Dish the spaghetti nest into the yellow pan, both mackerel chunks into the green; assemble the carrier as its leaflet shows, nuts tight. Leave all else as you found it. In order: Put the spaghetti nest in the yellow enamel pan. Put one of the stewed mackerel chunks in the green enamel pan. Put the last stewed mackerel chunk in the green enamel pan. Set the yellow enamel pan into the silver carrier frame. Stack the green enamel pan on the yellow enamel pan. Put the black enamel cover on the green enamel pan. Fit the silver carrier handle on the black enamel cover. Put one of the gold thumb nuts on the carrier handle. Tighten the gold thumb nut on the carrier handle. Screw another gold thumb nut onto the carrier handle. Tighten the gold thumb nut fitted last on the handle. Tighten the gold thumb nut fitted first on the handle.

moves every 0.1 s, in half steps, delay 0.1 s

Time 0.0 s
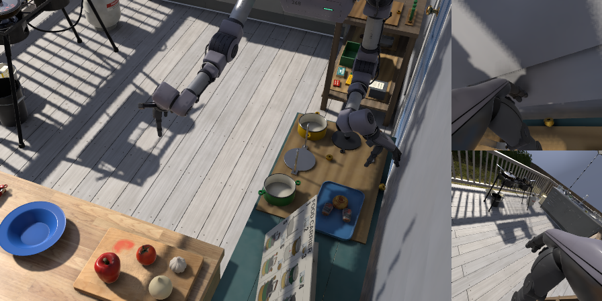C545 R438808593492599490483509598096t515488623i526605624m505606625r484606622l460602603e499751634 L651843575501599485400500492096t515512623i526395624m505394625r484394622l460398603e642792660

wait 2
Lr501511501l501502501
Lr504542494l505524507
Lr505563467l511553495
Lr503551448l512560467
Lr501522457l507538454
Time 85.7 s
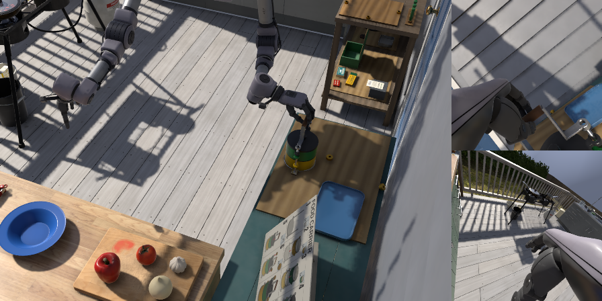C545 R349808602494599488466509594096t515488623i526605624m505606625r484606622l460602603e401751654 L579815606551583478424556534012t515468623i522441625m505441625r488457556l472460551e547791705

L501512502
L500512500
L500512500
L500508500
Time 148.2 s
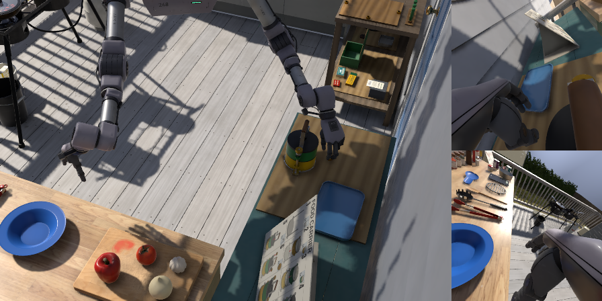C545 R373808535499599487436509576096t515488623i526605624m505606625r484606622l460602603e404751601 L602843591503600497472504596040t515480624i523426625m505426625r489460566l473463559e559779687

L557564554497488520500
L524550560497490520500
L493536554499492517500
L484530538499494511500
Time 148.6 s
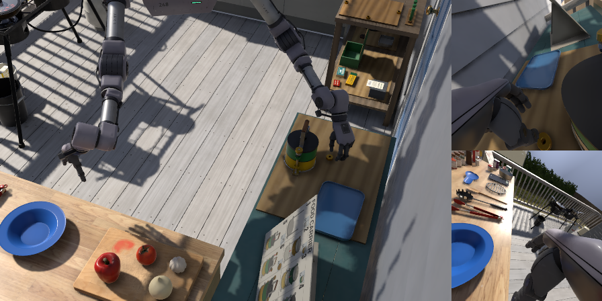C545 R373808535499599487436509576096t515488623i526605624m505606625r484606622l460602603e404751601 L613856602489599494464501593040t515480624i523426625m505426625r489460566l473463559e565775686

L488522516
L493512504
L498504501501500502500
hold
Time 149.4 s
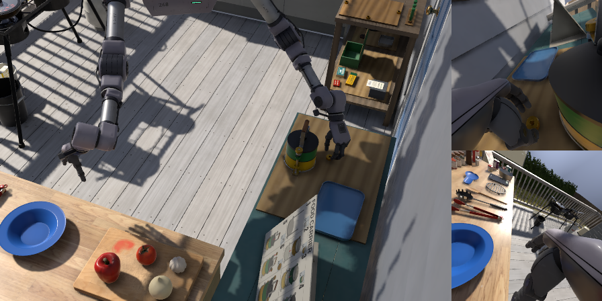C545 R373808535499599487436509576096t515488623i526605624m505606625r484606622l460602603e404751601 L610861607484598493461500592040t515480624i523426625m505426625r489460566l473463559e564775689

L500512500
L500526500
L498530501
L500522500
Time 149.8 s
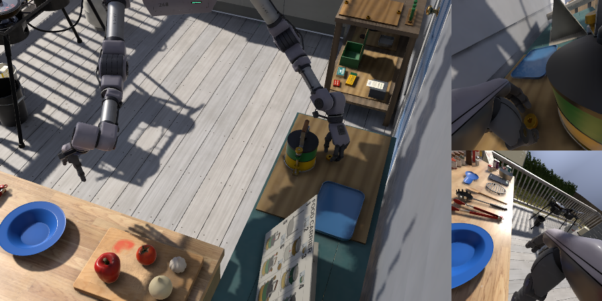C545 R373808535499599487436509576096t515488623i526605624m505606625r484606622l460602603e404751601 L610865607484598493461500592040t515480624i523426625m505426625r489460566l473463559e563776686

L501512502
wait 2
Lt500498500i500502500m500502500
Lt500495500i499505500m500505500
Lt500491500i499509500m500508500
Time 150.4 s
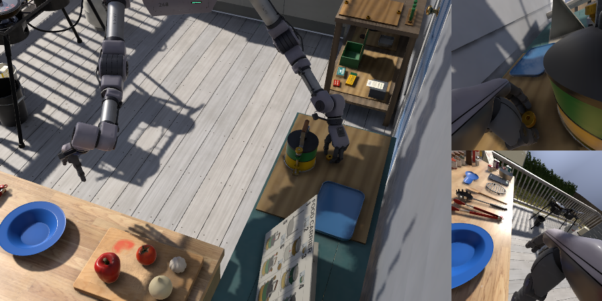C545 R373808535499599487436509576096t515488623i526605624m505606625r484606622l460602603e404751601 L610866608484598493461500592036t515479624i523428625m505428625r489460566l473463559e563776684

Lt500489500i499510500m500510500
Lt500494500i499506500m500505500
Lt500501500m500501500
Lt501495498i500503499m500502499
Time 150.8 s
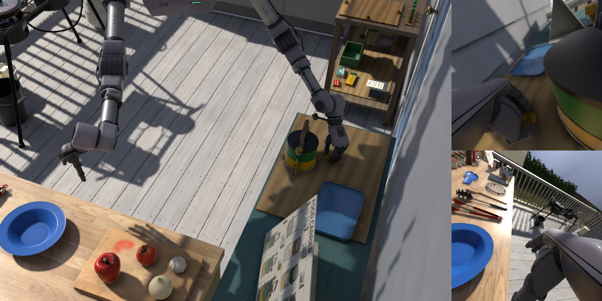C545 R373808535499599487436509576096t515488623i526605624m505606625r484606622l460602603e404751601 L610866608484598493461500592023t515473625i522435626m505434626r489460566l473463559e563776684

Lt501488497i500505498m500505498r500500497l500500498
Lt501486496i500506498m500506498
Lt501490497i500504498m500504498r500500497l500500497
Lt501490498i500506499m500506498r500500497
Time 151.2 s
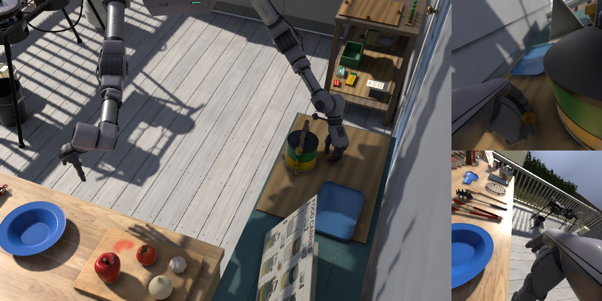C545 R373808535499599487436509576096t515488623i526605624m505606625r484606622l460602603e404751601 L610867608484598493461500592021t515471624i522436625m505434625r489460563l473463557e563776684

Ll500500498
Lt501490498r500500497l500500498
L500496500
L500480500500498500500t501488497r500499497l500499498
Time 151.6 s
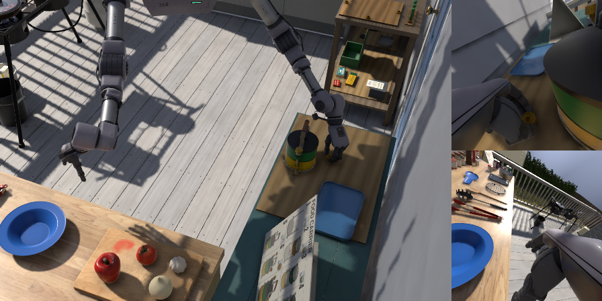C545 R373808535499599487436509576096t515488623i526605624m505606625r484606622l460602603e404751601 L610866608484598493461500592021t515472624i522436626m505435625r489460560l473463555e563776684

L501456502l500499498
L499430502500492500500t502487497r500499498l500499498
L495412506500486500500t502487496i500507498m500506498r500499498l500499498
L490396507500480500500t502485496m500507498r500499499
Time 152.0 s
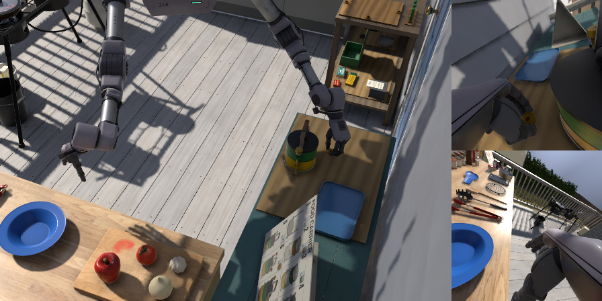C545 R373808535499599487436509576096t515488623i526605624m505606625r484606622l460602603e404751601 L609856608484599493458500591021t515471624i522436626m505435625r488459557l473461553e565775692

L488386508500474500500i499508497m500507497r500499499l500499499
L484390509498468501500m500508497l500499499
L480404510499464502500r500499500
L479432512501462502500
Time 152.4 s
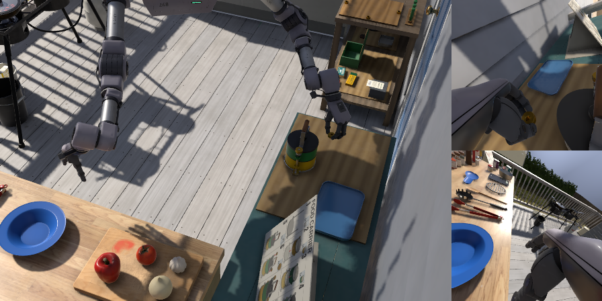C545 R373808535499599487436509576096t515488623i526605624m505606625r484606622l460602603e404751601 L607834610487599490441500581020t515471624i522436625m505435625r488458556l472460551e572766708

L481458512500460500500
L481484512500458500500
L479498514498458501500
L481502512498458501500
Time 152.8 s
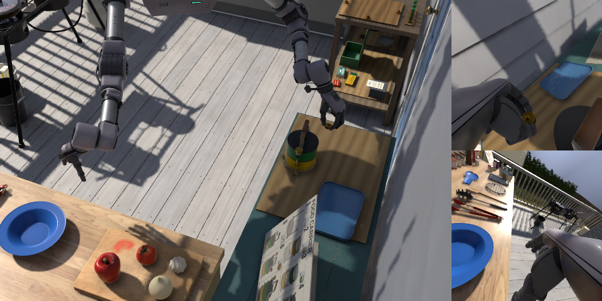C545 R373808535499599487436509576096t515488623i526605624m505606625r484606622l460602603e404751601 L603826612490599486421500561020t515471624i522436625m505435625r488457556l472460551e573763714

L479504514500458500500
L481504512501460502500
L481504512501460502500
L481504512502460499500
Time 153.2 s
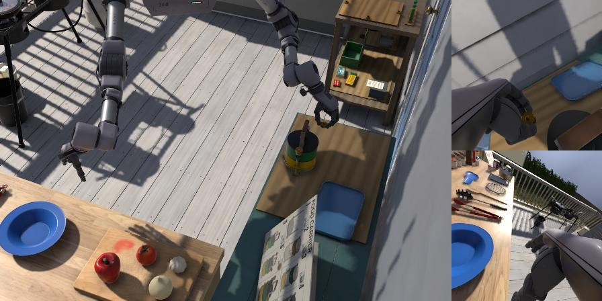C545 R373808535499599487436509576096t515488623i526605624m505606625r484606622l460602603e404751601 L599827615494598483406500535020t515471624i522436625m505435625r488457556l472460551e564772713

L479504512502460499500
L479504512500460500500
L481502512500460500500
L481504512500460500500
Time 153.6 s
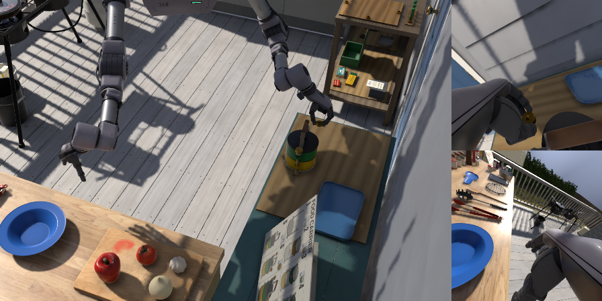C545 R373808535499599487436509576096t515488623i526605624m505606625r484606622l460602603e404752601 L594828618499598482400500503020t515471624i522436625m505435625r488457556l472460551e551781708

L480504510500460500500
L479504512502458499500
L479502512502460499500
L481502512500460500500
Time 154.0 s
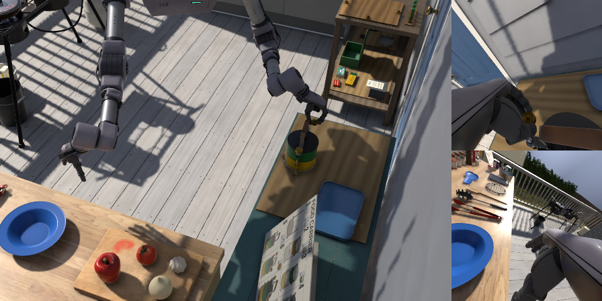C545 R373808535499599487436509576096t515488623i526605624m505606625r484606622l460602603e404752601 L590828620504598483403500477020t515471624i522436625m505435625r488457556l472460551e544785703

L480502510500460500500
L482502509500464500500
L484504509500468500500
L490502507500476500500
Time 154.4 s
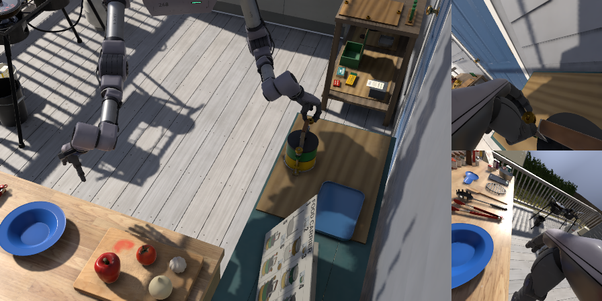C545 R373808535499599487436509576096t515488623i526605624m505606625r484606622l460602603e404751601 L586829622509598484414500450020t515471624i522436625m505435625r488457556l472460551e536789695

L493502504502484501500
hold
hold
L500498500500500500500
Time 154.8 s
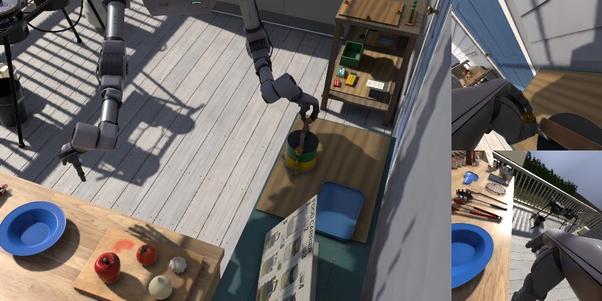C545 R373808535499599487436509576096t515488623i526605624m505606625r484606622l460602603e404751601 L585829623510599486417500444020t515471624i522436625m505435625r488457556l472460551e535789693

hold
L500500500
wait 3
L500500500
L500502500502500501500
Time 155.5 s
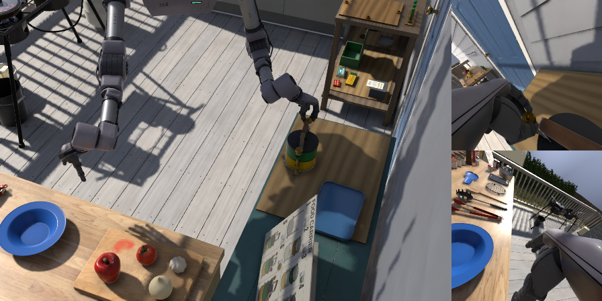C545 R373808535499599487436509576096t515488623i526605624m505606625r484606622l460602603e404751601 L585829623510599486418500443020t515471624i522436625m505435625r488457556l472460551e535789693

L500506500504500501500
L500508500506500500500
L500510500t501484495i500507498
L500512500502498501500
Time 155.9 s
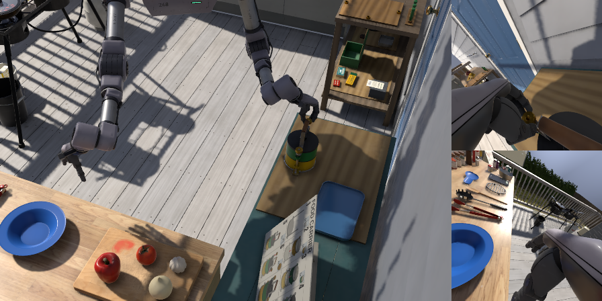C545 R373808535499599487436509576096t515488623i526605624m505606625r484606622l460602603e404751601 L585831623509599489418501443020t515471624i522436625m505435625r488457556l472460551e535789692

L500512500
L500512500
L500512500
L500512500
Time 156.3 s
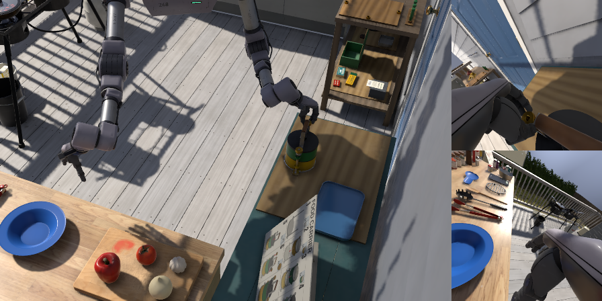C545 R373808535499599487436509576096t515488623i526605624m505606625r484606622l460602603e404751601 L585833623509599490418501443020t514471624i522436625m505435625r488457556l472460551e534789691

L500508500
L500504500
L500500500
hold
hold
Lt503485496
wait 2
L501500502500548500500
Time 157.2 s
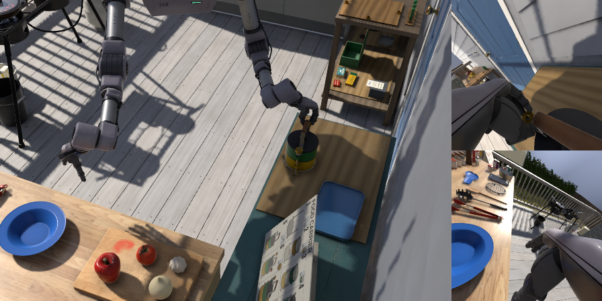C545 R373808535499599487436509576096t515488623i526605624m505606625r484606622l460602603e404751601 L585834623509599490418501443020t515471624i522436625m505435625r488457556l472460551e534789691

L501500502500596500500
L501500504500618500500t502487496i500506499
L502500501500622500500
L501500502498622501500
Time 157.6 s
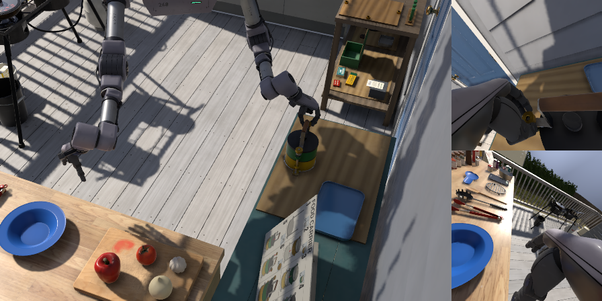C545 R373808535499599487436509576096t515488623i526605624m505606625r484606622l460602603e404751601 L585834623502599487400501492020t517471624i522436625m505436625r488457556l472460551e538786707

L501500502498624501500t499487497m500505498
L501500502498622501500t499488497
L501500502498614501500t499491498i500505499m500504499
L501500502498570501500t500497499i500502499m500502499
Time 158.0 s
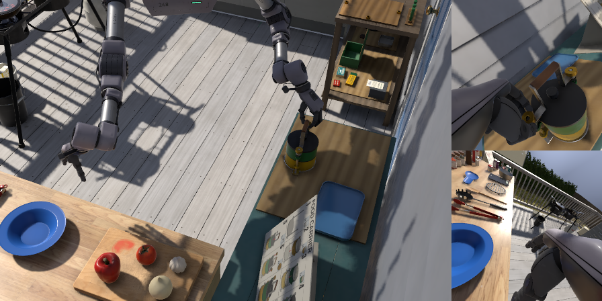C545 R373808535499599487436509576096t515488623i526605624m505606625r484606622l460602603e404751601 L585834623491599491437501578021t516471624i522436626m505435625r488457556l472460551e566763726

L500500500499518502500t501500500i500499500m500501500
L498502501501454504500t501501500m500500499
L500502500499408504500i500499500m500499500
L496502501497386503500t500501500i500499500
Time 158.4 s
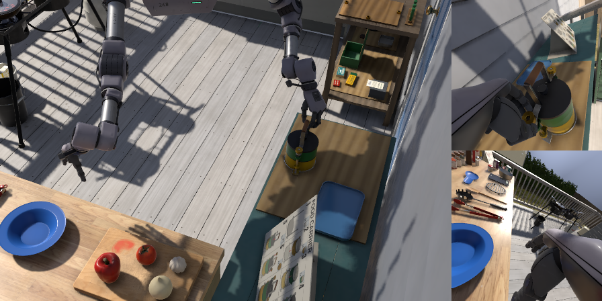C545 R373808535499599487436509576096t515488623i526605624m505606625r484606622l460602603e404751601 L585834624489599491443501582023t517473624i522434626m505434625r488457556l472460551e567763726

L498500501498380501500t500503500i500497500m500497500
L500500500498380501500i500497500m500497500
L498500499498380501500t498498500i500502500m500502500r500503510l501502509
L498502499498378501500i500504499m500502499
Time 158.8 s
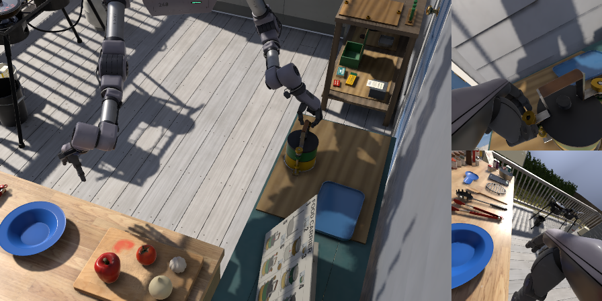C545 R373808535499599487436509576096t515488623i526605624m505606625r484606622l460602603e404752601 L585834624497599483401500516028t517475624i522431626m505431625r488457556l472460551e544782716

L497500497500386500500t499490498i499507498m500505498r500502506l500501505
L498498499502426499500t499500500i500502500m500502500r500500503l500500502
L500498500504478499500t501495499i500503500m500502500r500500501
L501500502502542499500t502489497i499507498m500507498r500499498l500500499
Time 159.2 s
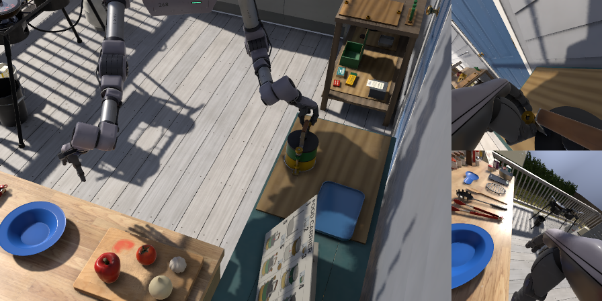C545 R373808534499599487436509576096t515488623i526605624m505606625r484606622l460602603e404751601 L585834623509598485417499445023t514472624i522434626m505433625r489460565l473462559e534789695

L501502502502590499500t503481494i499510497m500509496r500500497l500500497
L501500504500614500500t502484495i499508497m500508497r500500497
L503500503500622500500t500485496r500500497l500500498
L503500503498624501500t499486496m500506498l500500498
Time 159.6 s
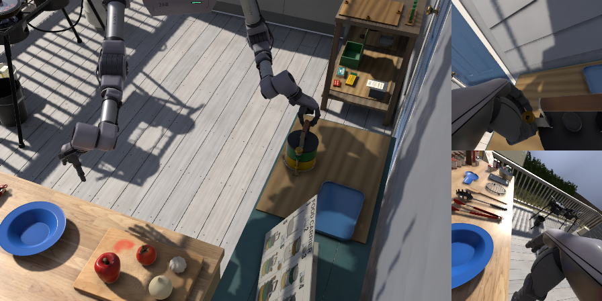C545 R373808535499599487436509576096t515488623i526605624m505606625r484606622l460602603e404751601 L585835623499599483400500502020t517470624i522436625m505435624r489460563l473462556e543782715

L502500501498624501500i499507498r500500497l500500498
L501500502500624500500t499486496r500499497l500500498
L501498502500614500500t499490498i500505499m500504499r500500498
L502498501498572501500t500497499i500502499m500502499r500500501l500500501
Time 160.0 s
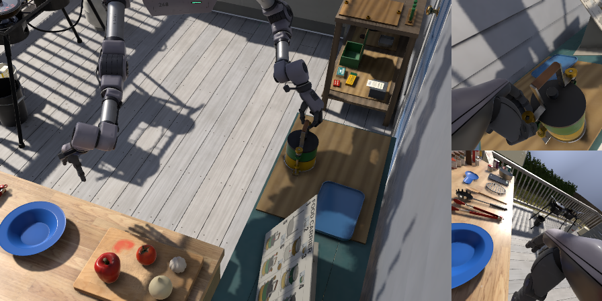C545 R373808535499599487436509576096t515488623i526605624m505606625r484606622l460602603e404751601 L585835623488599488429500570020t516470624i522436625m505435624r488459559l473462554e562767726

L502500501499514502500t501501500i500500499m500501500
L501500502501454502500i500500499m500500499r500500502
L499500502500410500500t500501500i500499500m500499500
L496502501498386501500t500501500
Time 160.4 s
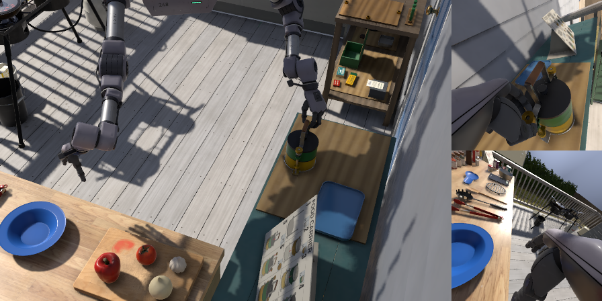C545 R373808535499599487436509576096t515488623i526605624m505606625r484606622l460602603e404751601 L585834624486599491443499582023t517472624i522434624m505434625r489459560l473462555e568762726

L498500499498378501500t500503500i500498500m500497500
L498500499499380498500t500502500
L497500497501382498500t498499500i500500501m500501500r500501505l500500504
L495500497502382499500t498496500i500503501m500503501
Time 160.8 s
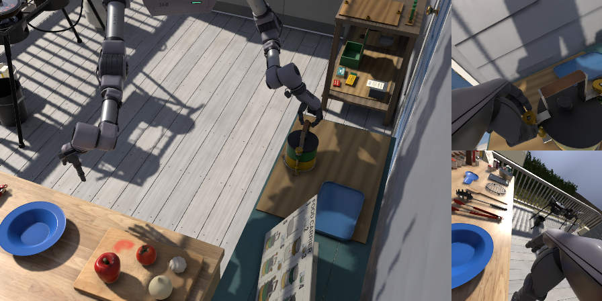C545 R373808535499599487436509576096t515488623i526605624m505606625r484606622l460602603e404752601 L585834624497598482401500514028t517474624i522432625m505431624r489459561l473462555e544782717

L497498497502386499500
L497498497502424499500t500497500i500502500m500501500l500500501
L499500498502468499500t502490497i500504498m500503498r500499499l500500499
Lt502484495i499508497m500507496r500500497l500500497
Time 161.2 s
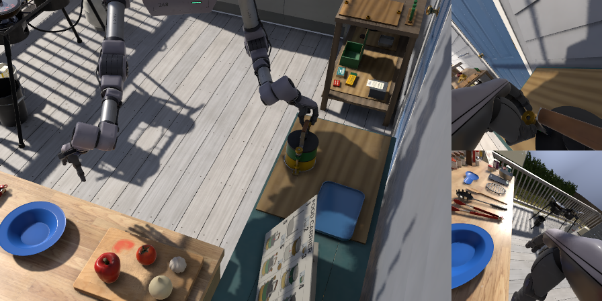C545 R373808534499599487436509576096t515488623i526605624m505606625r484606622l460602603e404752601 L585834623510598485417500444024t514472624i522434626m505433626r489460566l473462559e534789694

Lt501491497i500504498m500504498
L500498500500508500500t501487496i500506498m500505498r500500497l500500498
L502500501500548500500t501489497i500505499m500504499r500500497l500500498
L503500503500592500500i500506499m500505499l500500498
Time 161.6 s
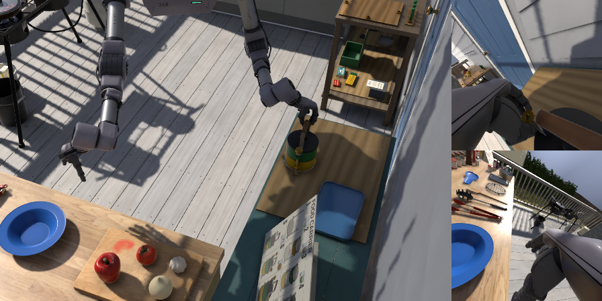C545 R373808535499599487436509576096t515488623i526605624m505606625r484606622l460602603e404751601 L585835623510598485416500445021t515470624i522434625m505434624r489460562l473462556e534789694

L503498503500614500500t501488497r500500497l500500498
L505500503500618500500t501486496i499507498m500506498l500499498
L504500501500624500500t500483495i499508498m500507498r500499497l500499498
L502500501500622500500t501482495l500499498
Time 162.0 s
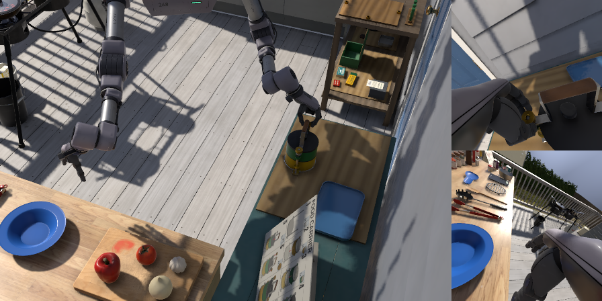C545 R373808535499599487436509576096t515488623i526605624m505606625r484606622l460602603e404751601 L585835624496599484403500524021t516471624i522435625m505435624r489460559l473462553e549778720

L502500501498622501500t500482495r500499498l500499498
L502498499499614502500t500487496i500506498m500505498
L502498499499572502500t500496499i500502499m500502499r500500501l500500501
L502500499498516501500t500501500i500501500m500501500
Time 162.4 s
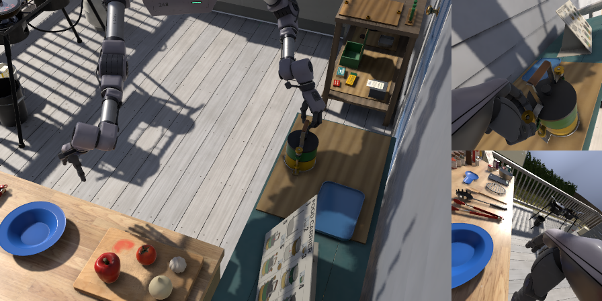C545 R373808535499599487436509576096t515488623i526605624m505606625r484606622l460602603e404751601 L585835624486599491444500583021t515470624i522435625m505434625r488459557l472460551e568762726

L498500501500456500500t500501500i500499500m500499500
L498500501500410500500t500501500
L496502501498386501500t500501500i500499500m500499500
L498500499498378501500t500502500i500498500m500498500
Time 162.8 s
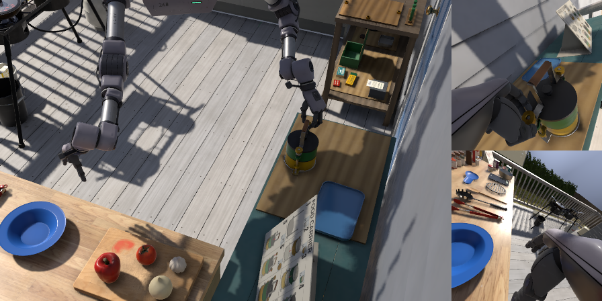C545 R373808535499599487436509576096t515488623i526605624m505606625r484606622l460602603e404752601 L585835624489598487422500563025t515473624i522433625m505433625r488459558l472461553e556772724

L498500499500380500500
L497500497502380499500t500499500i500501500m500501500r500501508l500502507
L495500497502378499500t500499500i500500501m500500501
L497500497502388499500t501492498i500503499m500503499r500500505l500501504
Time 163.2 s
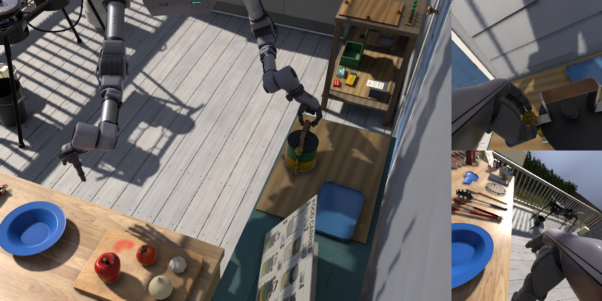C545 R373808535499599487436509576096t515488623i526605624m505606625r484606622l460602603e404752601 L585835624500598482400499494027t515474624i522432625m505432625r489459560l473462554e540785711

L498500499502426499500t501484496i499507498m500507497r500499498l500499498
L500500500502478499500t502480494i499510497m500510496r500500497l500500497
L501500502502542499500t502483495r500500497
L503500503502592499500r500500497l500500498
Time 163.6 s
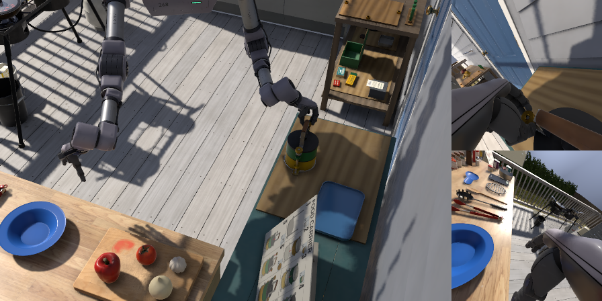C545 R373808535499599487436509576096t515488623i526605624m505606625r484606622l460602603e404752601 L585835623509598485416499445021t515470623i522435625m505433625r489459563l473462557e534789695

L503500503500616500500l500500498
L503500503500622500500t501483495r500499497l500500498
L502500501500624500500m500507498r500499497l500499498
L502500501500624500500
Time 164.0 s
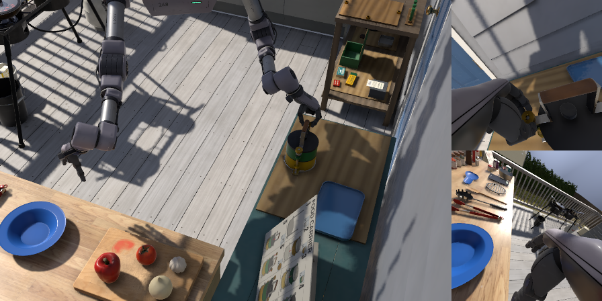C545 R373808535499599487436509576096t515488623i526605624m505606625r484606622l460602603e404751601 L585835623498599483401500513020t516470624i522435625m505435624r488459559l473462554e543782715

L502500501498624501500
L502500501499614502500t500487496i500505499m500506498r500499499l500500499
L502498499499570502500t500496499i500502499m500502499r500499500
L500500500498516501500t500501500i500501500m500500499r500500501l500500501
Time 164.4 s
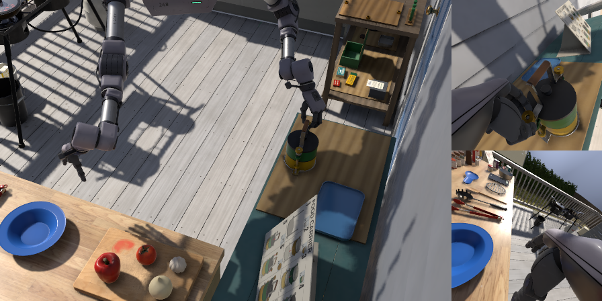C545 R373808535499599487436509576096t515488623i526605624m505606625r484606622l460602603e404751601 L585835624486599491445500583020t516470624i522434625m505434625r488458557l473461553e568762726

L498500501500456500500i500499500m500499500l500500501
L498500501500410500500t500501500
L498502501498386501500t500501500i500499500m500499500
L498500499498378501500t500502500i500499500m500498500
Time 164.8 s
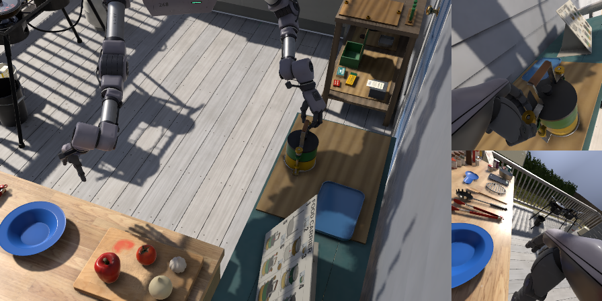C545 R373808535499599487436509576096t515488623i526605624m505606625r484606622l460602603e404751601 L585835624488599488430500571024t516472624i522433625m505433625r488458558l473461553e563766726

L498500499500380500500m500499500
L497500497502380499500t499500500i500501500m500501500r500502508l500501506
L497500497502380499500t500501500i500504500m500504500
L496498495502388499500i500499500m500499500
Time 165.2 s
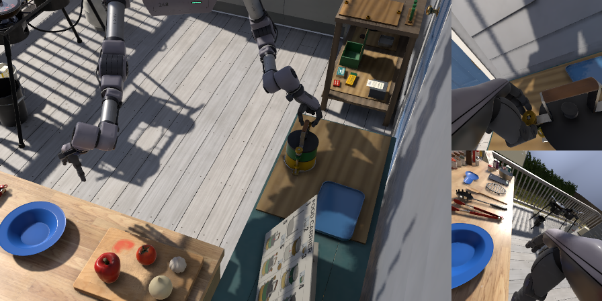C545 R373808535499599487436509576096t515488623i526605624m505606625r484606622l460602603e404752601 L585835624500598482400499494027t515474624i522432625m505432625r488459560l473462555e540785711

L497498497502428499500t501492499i500502500m500502500r500500501l500500501
L498500499502478499500t501484496i500506498m500505498r500500497l500500498
L501502504502542499500t501480495i499509498m500509497
L501502504502590499500r500500497l500500497
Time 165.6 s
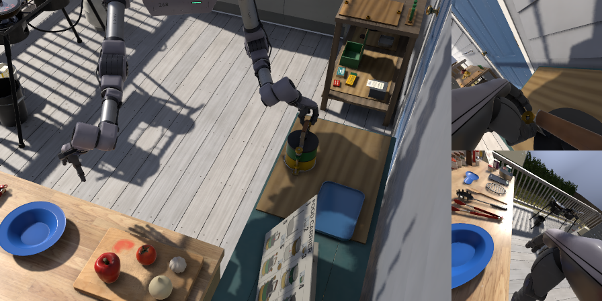C545 R373808535499599487436509576096t515488623i526605624m505606625r484606622l460602603e404752601 L585834623509598485416500446022t516470624i522434625m505433625r489460565l473462559e534789695

L504502505502616499500i499508498m500509497r500500497
L503502503500622500500l500500498
L503502503500622500500r500500497l500500498
L503502503500622500500t500484495i500507498m500507498r500499497l500500498
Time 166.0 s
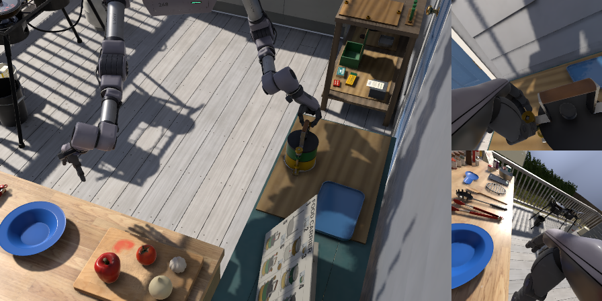C545 R373808535499599487436509576096t515488623i526605624m505606625r484606622l460602603e404751601 L585835623496599484403500524020t516470624i522435625m505434624r489460560l473462555e549778720

L503502503499624502500t500485495i500506498m500506498l500499498
L502500501499616502500t500489497i500504499m500505499
L502500501498572501500t500496499i500502499m500502499r500501501l500500501
L501500502498516501500t500501500i500501500m500500499
